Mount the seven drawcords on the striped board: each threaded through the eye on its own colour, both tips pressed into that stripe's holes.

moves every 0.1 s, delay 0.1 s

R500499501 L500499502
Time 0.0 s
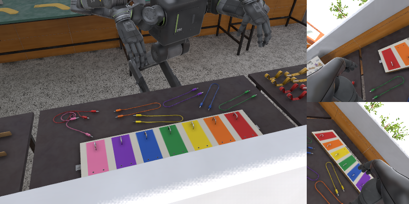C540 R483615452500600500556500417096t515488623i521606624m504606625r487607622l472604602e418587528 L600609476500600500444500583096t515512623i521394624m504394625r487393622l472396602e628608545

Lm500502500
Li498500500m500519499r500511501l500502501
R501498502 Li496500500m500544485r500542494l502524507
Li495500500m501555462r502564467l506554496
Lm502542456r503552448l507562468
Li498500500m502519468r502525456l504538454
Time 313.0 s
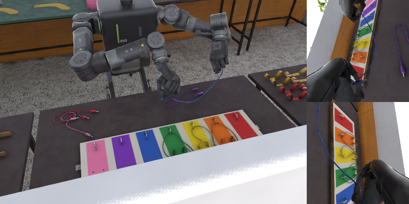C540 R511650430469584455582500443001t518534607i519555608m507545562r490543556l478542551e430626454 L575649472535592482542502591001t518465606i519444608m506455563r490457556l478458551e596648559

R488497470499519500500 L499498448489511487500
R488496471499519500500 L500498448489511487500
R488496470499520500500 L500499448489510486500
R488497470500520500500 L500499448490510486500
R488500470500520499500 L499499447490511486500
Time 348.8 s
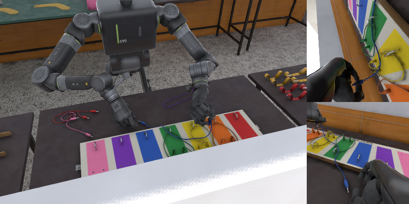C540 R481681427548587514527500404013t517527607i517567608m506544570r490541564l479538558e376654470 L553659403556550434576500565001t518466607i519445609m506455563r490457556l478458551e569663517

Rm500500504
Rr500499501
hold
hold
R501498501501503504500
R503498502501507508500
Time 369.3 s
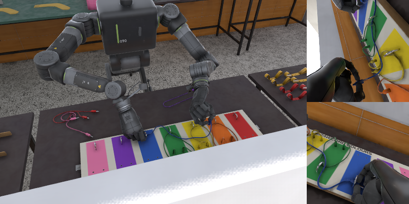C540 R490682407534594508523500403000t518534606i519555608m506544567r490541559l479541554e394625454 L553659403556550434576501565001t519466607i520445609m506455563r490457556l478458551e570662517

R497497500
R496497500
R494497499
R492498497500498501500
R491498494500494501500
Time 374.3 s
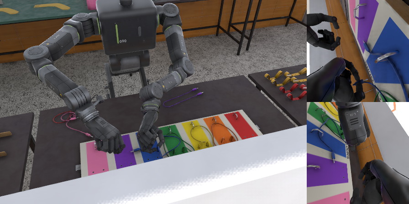C540 R462667373501590456594484469012t517528606i517566607m506543574r490541566l478539560e385620456 L505670379557550435576499565001t519466607i520445609m506455563r490457556l478458551e534656493

R489498495488487507500
R489497494488487508500
R488499494488487508500t500499500
R489498494488487508500
R489499495489488507500
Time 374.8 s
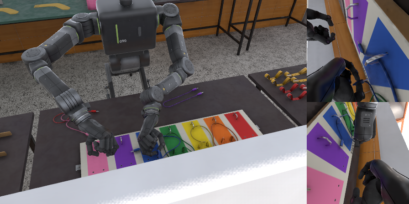C540 R456666369502577436600494496013t517527606i517567607m506543574r490541566l478539560e381624458 L505673379557550434576500565001t519466607i520445609m506455563r490457556l478458551e534656493

R492498496491491505500
R494498498493494504500
R497499500
hold
R501498501500499500500
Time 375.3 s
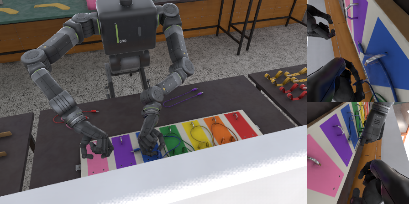C540 R453666367504571429600500506013t517527606i517567607m506543574r490541566l478539560e380626459 L505673379556550434576500565001t519466607i520445609m506455563r490457556l478458551e534656493

hold
hold
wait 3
R501498502 L502498501
hold
R501498502
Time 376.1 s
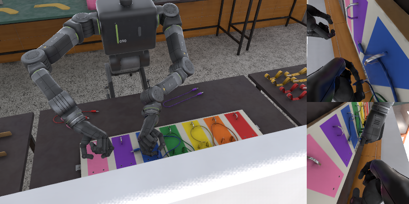C540 R453666367505571430600500507013t517527606i517567607m506543574r490541566l478539560e380626459 L505673379557550434576499565001t519466607i520445609m506455563r490457556l478458551e534656493

hold
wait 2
L499501502497500500500
L498503503494500500500
L498504503495500499500
L499503502
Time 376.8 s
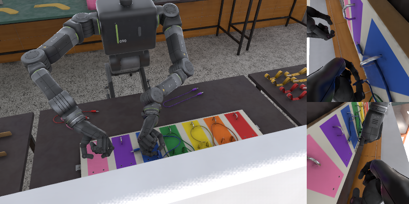C540 R453665367505571430600500507013t517527606i517567607m506543574r490541566l478539560e380626459 L505674379557547432576503565001t519466607i520445609m506455563r490457556l478458551e534658495

L500504501499500500500
L501504501
L501502501
hold
hold
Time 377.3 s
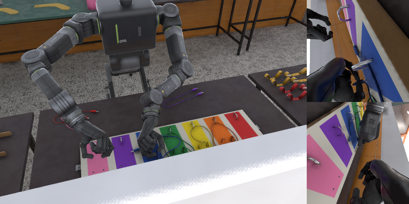C540 R453665367505571430600500507013t517527606i517567607m506543574r490541566l478539560e380626459 L504676379557545431576503565001t519466607i520445608m506455563r490457556l478458551e534660495

hold
hold
hold
hold
hold
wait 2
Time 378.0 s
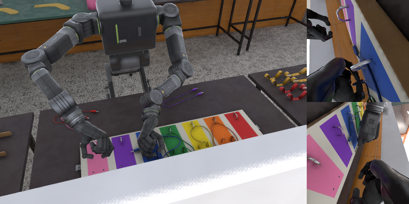C540 R453665367505571430600500507013t517527606i517567607m506543574r490541566l478539560e380626459 L504676379557546432576503565001t519466607i520445608m506455563r490457556l478458551e534660495

hold
L501501501
L501504502501500501500t501488493i501510493m500500501r500500501l501501501
L502506502502500502500t502481488i502516488
L502507502502500502500t503478486i504518486
L503508502502500502500t503477485i504519486r500500499l500499500
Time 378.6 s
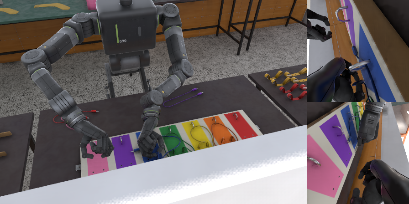C540 R453665367505571430600500507013t517527606i517567607m506543574r490541566l478539560e380626459 L504677380556547432576503565001t518466607i519445608m506455563r490457557l478459551e534660496

L503510502503500502500m500500499
Li505520486
hold
hold
L502502502
L501500501500500500500t504483489i504516489
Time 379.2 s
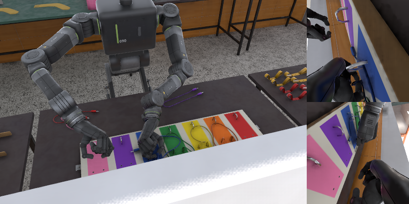C540 R453665367505571430600500507013t517527606i517567607m506543574r490541566l478539560e380626458 L504679380555550433576504565000t517465607i518445609m506455563r490457556l478458551e534660496

L501499501t501494497i501506497
Lt500501500i500499500
hold
Lt500503500i500498500
Lt500503500i500497500
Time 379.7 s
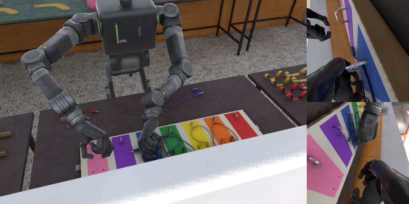C540 R453665367505571430600500507013t517527606i517567607m506543574r490541566l478539560e380626458 L504679380555550433576503565001t517466607i518444609m506455563r490457556l478458551e534660496

Lt500506501i499492499m500500502r500501501l500501501
Lt500505500i499491499m500501506r500501504l500500503
Lt500503499i499494499m500502507l500501504
Lt500500499m500501507r500501507l501502506
L499497503m500500506r500501505
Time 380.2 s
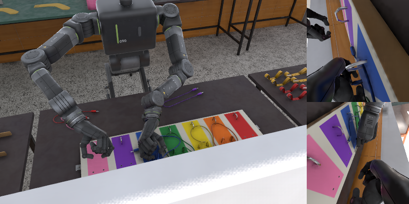C540 R453665367505571430600500507013t517527606i517567607m506543574r490541566l478539560e380626459 L505679380555550433576503565011t517472606i517435608m506457569r490458560l478459554e534660496

L494491510501500501500r500501505l500500502
L489484516503500503500r500500502l500500502
L488475517507499507500m500500501
L491471513510498511500r500500501
L493476509510495514500e498485490
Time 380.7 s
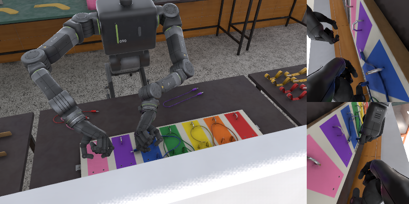C540 R453665367505571430600500507013t517527606i517567607m506543574r490541566l478539560e380626459 L500672385552557437575504565011t517471606i517434608m506457574r490459566l478460559e535660496

L495485506508492516500e499486491
L496493504507490517500e500488493
L497496503506489517500e501489495
L498498503505489517500e498493497
L498499503504489516500t500501500e497496498
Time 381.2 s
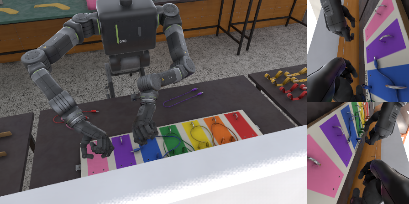C540 R453665367505571430600500507013t517527606i517567607m506543574r490541566l478539560e380626458 L497668388541578452562515577011t517471606i517434608m506457574r490460566l478460559e535654492

L498500503504488516500e497496498
L498501503504488516500e500494497
L498500502504488516500
L498500503504488516500e499497498
L498500503505488517500e500497498
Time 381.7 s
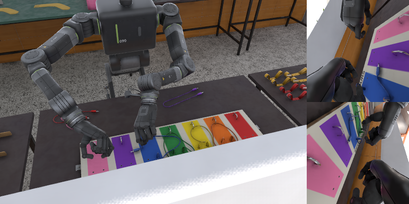C540 R453665367505571430600500507013t517527606i517567607m506543574r490541566l478539560e380626459 L495669389525590465539524589011t517472606i517434608m506457574r490460566l478460559e535652491

L499499503504489516500e503494497
L498500503504489516500
L498500503504488516500i500499500e498499500
L498501503505488517500e500498499
L498500503505488516500
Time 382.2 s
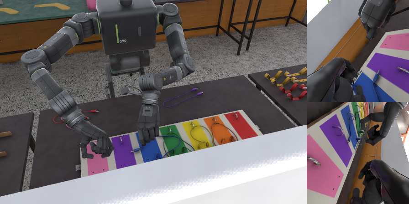C540 R453665367505571430600500507013t517527606i517567607m506543574r490541566l478539560e380626459 L493670390504597474513525596012t517472606i517434608m506457574r490460566l478460559e535651491

L499500503504488516500e499501500
L498500503504488516500t500501500
L498500503504489516500e502499500
L497501504504489516500
L498500503504488516500e501502501
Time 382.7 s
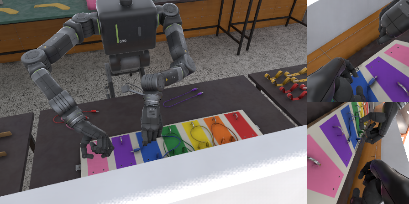C540 R453665367505571430600500507013t517527606i517567607m506543574r490541566l478539560e380626459 L491671391481596480487518598013t517473606i517433608m506457574r490460566l478460559e535651491

L498501504505488517500
L498501503505488517500
L497503503504489516500e498505503
L497506503503491512500
L499510503502493509500e503503502
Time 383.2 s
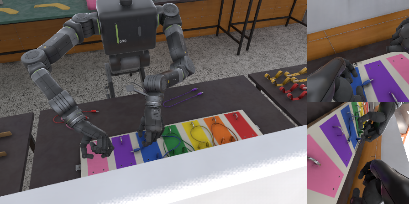C540 R453665367505571430600500507013t517527606i517567607m506543574r490541566l478539560e380626459 L488672392459589481464504593013t517473606i517433608m506457574r490460566l478460559e535654492

L500507502501496505500
L501502501
hold
hold
L495502496500499500500t500499500i500502500e495493495
L490507491500498500500t500496499i500504499m500500498r500500498l501500499e492488492
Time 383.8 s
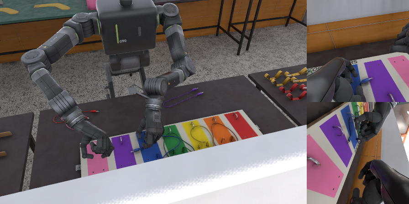C540 R453665367505571430600500507013t517527606i517567607m506543574r490541566l478539560e380626459 L488675393455587480460500591013t517473606i517433608m506457574r490460566l478460559e536654493

L489510490500497500500t500499500i500501500m500500501r500501500l501501500e492486491
L493511493t500497499i500503499m500500499r500500499e495489494
L497510497t500500501i500500501m500500501r500500501e498494497
L499510500t500499500i500502500e500498499
L501507501i500499500
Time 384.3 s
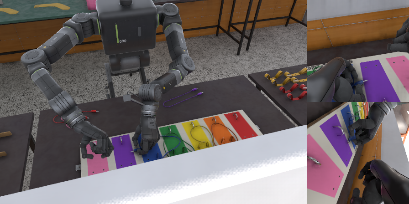C540 R453665367505571430600500507013t517527606i517567607m506543574r490541566l478539560e380626459 L484680388455587479457500590008t517470606i518436608m506457573r490460566l479461559e534650490

hold
Lt500501500
Lt500498500i500503500
Lt500496500i500505500
hold
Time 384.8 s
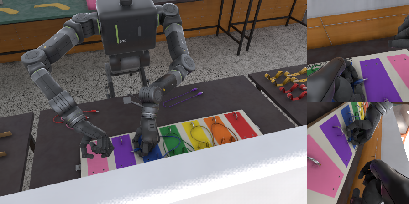C540 R453665367505571430600500507013t517527606i517567607m506543574r490541566l478539560e380626459 L484682388455587479457500590006t517468606i518438608m506457574r490460566l479461559e534650490

Lt500497500i500505500
Li500505500
Lt500498500i501505500
Lt500498500i500503500
Lt500500499i500501499
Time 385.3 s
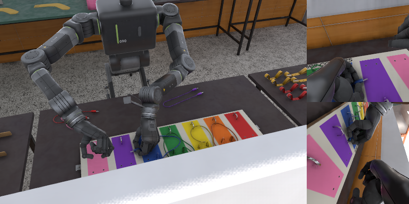C540 R453665367505571430600500507013t517527606i517567607m506543574r490541566l478539560e380626459 L484682388455587479457500590000t517465606i519443608m506457574r490460566l479461559e534650490

Lt501498498i501503497m500500498r500500497l500499498
Lt501497498i501505497m500500497l501500497
Lt501496498i501504498m500500497r500500497l501500497
Lt501495498i501505498m500500497r500500497l501500497
Lt500495498m500500497r500500497
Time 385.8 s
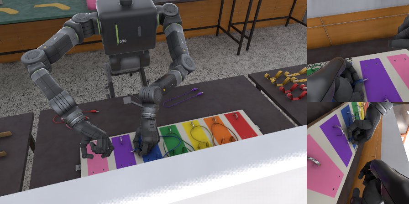C540 R453666367505571430600500507013t517527606i517567607m506543574r490541566l478539560e380626459 L484682388455587479457500590000t518465606i519444607m507457571r490460563l479461556e534650490

Lt500497499i500503499m500500497r500500497l500500498
Lt500498499m500500497l500499498
Lr500499498
Lm500499499
hold
L500498501
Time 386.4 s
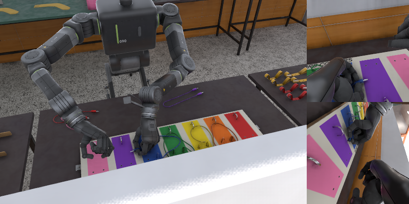C540 R453665367505571430600500507013t517527606i517567607m506543574r490541566l478539560e380626459 L484682388455587479457500590000t518465606i519444608m507456566r491459559l479460553e534650490

L500497501e501495498
L500496501e502493497
L501495501499499500500e503493497
L501493501e502493497
L501488501499501498500t500496499r499499500
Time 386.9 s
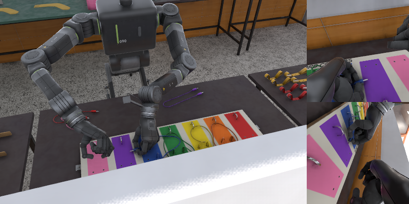C540 R453665367505571430600500507013t517527606i517567607m506543574r490541566l478539560e380626459 L484681388455587478456500590000t518465606i519444608m507456566r491459559l479460553e535649490

L501485501499504495500m500500499
L501485501498507490500i501504499r499499499l500499500
L501486501497509486500i501504498r500499499
L500487500496510483500
L501488499496510483500
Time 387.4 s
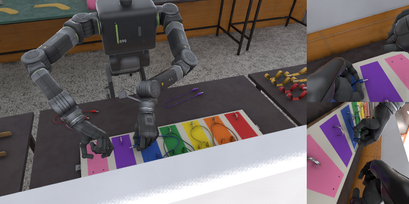C540 R453665367505571430600500507013t517527606i517567607m506543574r490541566l478539560e380626459 L484675388467592479466509594000t517465606i519444608m507456566r490458558l479459553e536644488

L501490498496511483500
L502491496496511483500e497478493
L502492495496511483500e498471492
L503491494496510483500t501496498e497469492
L503493494496511483500m500500499r500499499l500500499e494475493
